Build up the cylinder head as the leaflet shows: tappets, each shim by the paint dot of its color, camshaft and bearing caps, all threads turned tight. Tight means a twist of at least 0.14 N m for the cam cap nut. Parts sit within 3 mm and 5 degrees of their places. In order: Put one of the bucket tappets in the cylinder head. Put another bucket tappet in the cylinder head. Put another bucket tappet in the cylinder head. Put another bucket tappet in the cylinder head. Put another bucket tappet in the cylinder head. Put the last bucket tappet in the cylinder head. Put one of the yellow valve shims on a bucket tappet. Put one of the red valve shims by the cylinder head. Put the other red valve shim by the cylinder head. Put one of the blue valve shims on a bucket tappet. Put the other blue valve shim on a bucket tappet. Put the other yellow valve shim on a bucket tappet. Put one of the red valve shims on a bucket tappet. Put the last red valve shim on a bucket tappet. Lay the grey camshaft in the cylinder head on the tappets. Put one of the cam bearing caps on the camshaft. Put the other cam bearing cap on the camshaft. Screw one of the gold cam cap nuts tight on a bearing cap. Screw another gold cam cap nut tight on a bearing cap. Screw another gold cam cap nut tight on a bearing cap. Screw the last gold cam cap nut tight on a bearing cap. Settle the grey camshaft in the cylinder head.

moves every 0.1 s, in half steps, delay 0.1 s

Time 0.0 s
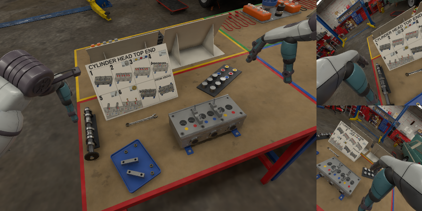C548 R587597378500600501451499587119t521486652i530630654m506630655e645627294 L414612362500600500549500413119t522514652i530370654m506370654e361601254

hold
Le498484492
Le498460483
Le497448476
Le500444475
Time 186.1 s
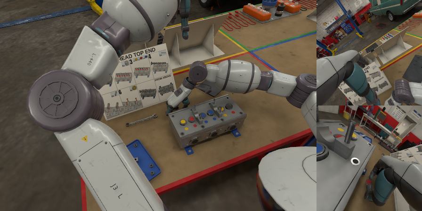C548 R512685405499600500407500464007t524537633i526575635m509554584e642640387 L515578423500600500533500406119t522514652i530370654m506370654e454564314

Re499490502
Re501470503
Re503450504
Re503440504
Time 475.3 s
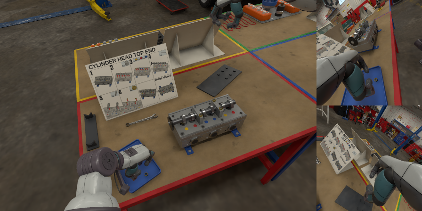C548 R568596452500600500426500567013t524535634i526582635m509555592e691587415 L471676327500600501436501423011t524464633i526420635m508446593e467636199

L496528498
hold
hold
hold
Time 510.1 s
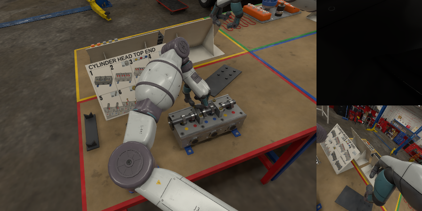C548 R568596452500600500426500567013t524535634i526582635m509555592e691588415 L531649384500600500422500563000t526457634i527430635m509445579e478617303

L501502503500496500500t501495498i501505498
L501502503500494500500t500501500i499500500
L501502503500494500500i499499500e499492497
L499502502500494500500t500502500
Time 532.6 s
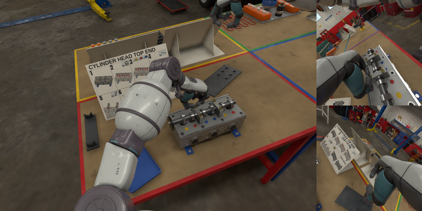C548 R568596452500600500426500567013t524535634i526582635m509555592e691587415 L530649385500600500409500459000t524456634i527429636m509444579e465613275

L499502502500518500500
L499502502500518500500
L499502502500516500500
L499502502500516500500
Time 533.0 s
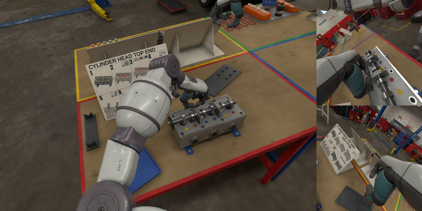C548 R568596452500600500426500567013t524535634i526582635m509555592e691587415 L530649385500600501404500471000t524456634i527429636m509444579e466615278

L499502502500516500500
L499502502498516499500e506498514
L499502502498510499500
L499502502500504500500
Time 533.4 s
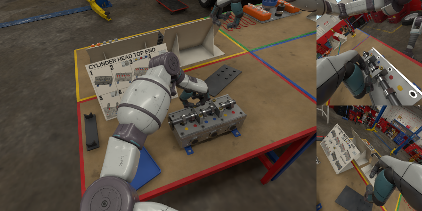C548 R568596452500600500426500567013t524535634i526582635m509555592e691587415 L530649385500600500402500481000t524456634i527429636m509444579e467615281

hold
hold
L500502500500508500500
L500502500500516500500
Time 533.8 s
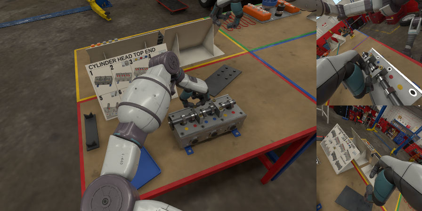C548 R568596452500600500426500567013t524535634i526582635m509555592e691587415 L530649385500600501401500483000t524456634i527429636m509444579e467615282

L500504500500520500500
L500504500500520500500
L500502500499520502500
L500502500499522502500
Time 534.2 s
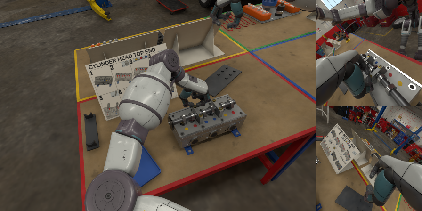C548 R568596452500600500426500567013t524535634i526582635m509555592e691587415 L530649385500600501400500495000t524456634i527429636m509444579e468616285

L500504500500522500500e509496521
L500502500500518500500
L500502500500512500500
hold
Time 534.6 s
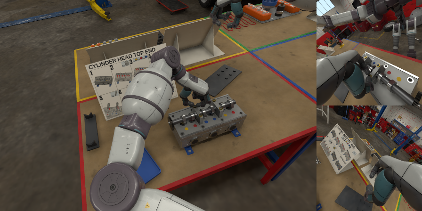C548 R568596452500600500426500567013t524535634i526582635m509555592e691587415 L530649385500600501401500511000t525456634i527429636m509444579e470616289

hold
L500504500499508502500
L500504500499516502500
L500504500500520500500
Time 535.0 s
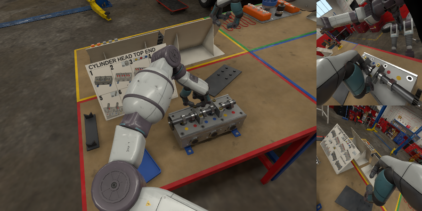C548 R568596452500600500426500567013t524535634i526582635m509555592e691587415 L530649385500600501401500514000t525456634i527429636m509444579e471616290

L500504500500522500500
L500504500500522500500
L500504500500520500500
L498504499500514500500
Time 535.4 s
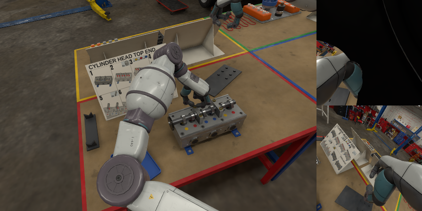C548 R568596452500600500426500567013t524535634i526582635m509555592e691587415 L531649385500600501404500529000t526456634i527429636m509444579e473617294

L498504499499510502500
L499504497499508502500
L499504497500508500500
L498504499500508500500e503496504
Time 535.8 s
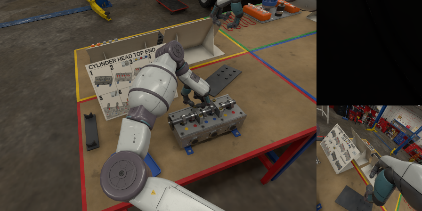C548 R568596452500600500426500567013t524535634i526582635m509555592e691587415 L531649385500600500407499537000t527456634i527429636m509444579e474617297

L498504499500508500500
hold
hold
hold
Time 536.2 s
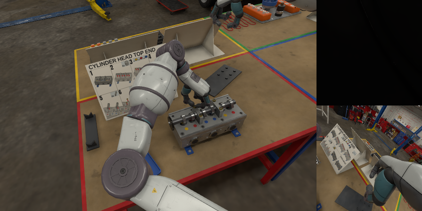C548 R568596452500600500426500567013t524535634i526582635m509555592e691587415 L531649385500600501409500541000t527456634i527429636m509444579e475616298

L499504497500510500500
L499504497500518500500t499480488i504519488
L499504497500520500500
L497504496500520500500
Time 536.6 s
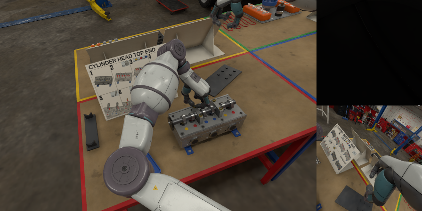C548 R568596453500600500426500567013t524535634i526582635m509555592e691587415 L531649385500600501413500549000t527456634i527429636m509444579e476617300

L497504496499520502500
L497504496499522502500e509496514
L497504496500522500500
L497504496500520500500e507484508
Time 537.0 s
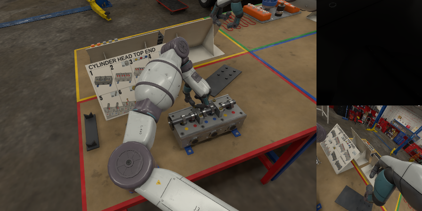C548 R568596452500600500426500567013t524535634i526582635m509555592e691587415 L531649385500600500421500561000t526456634i527429636m509444579e477617303

hold
hold
hold
hold
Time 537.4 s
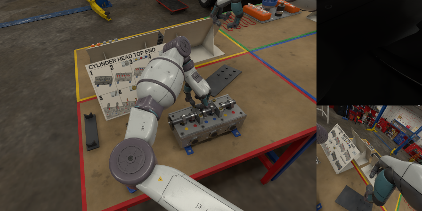C548 R568596452500600500426500567013t524535634i526582635m509555592e691587415 L531649385500600500425500566000t526456634i527429636m509444579e479614304

L498500499
hold
hold
hold
L500500500
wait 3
L498500499t500481489
L496502498500498500500t500491495i502509495
L495502497500494500500t500501500i500501500
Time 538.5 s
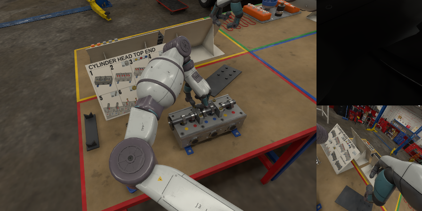C548 R568596452500600500426500567013t524535634i526582635m509555592e691587415 L531649385500600500425500566000t526456634i527429636m509444579e479614304

L495502497500492500500i500499500
L496502498500492500500
L498502499500492500500t501502500i500498500
L500498500500492500500i499498500
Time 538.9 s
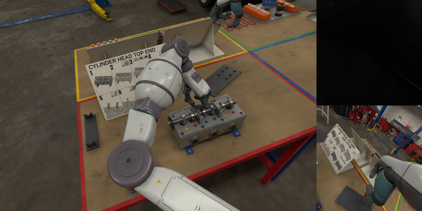C548 R568596452500600500425500567013t524535634i526582635m509555592e691587415 L531649385500600500420500561001t526457634i527428636m509444579e477615303

L500484500500488500500t500506500i499494500m500500501
L502472501501484498500t499507499i499492499m500501507
L503476499503476499500t498505499i499494499e490484481
L501486498503468499500m500500507e483488468
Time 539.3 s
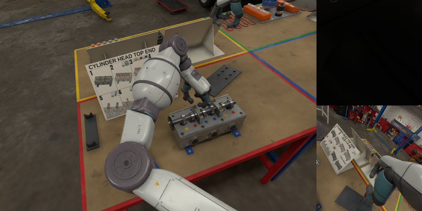C548 R568596452500600500426500567013t524535634i526582635m509555592e691587415 L531645385500600501415500553009t526463633i526421636m509445582e477614301

L501490498503464499500m500500507e481496464
L501494498503464499500m500500507e481494463
L504494500503464499500m500501505
L505490498503464499500
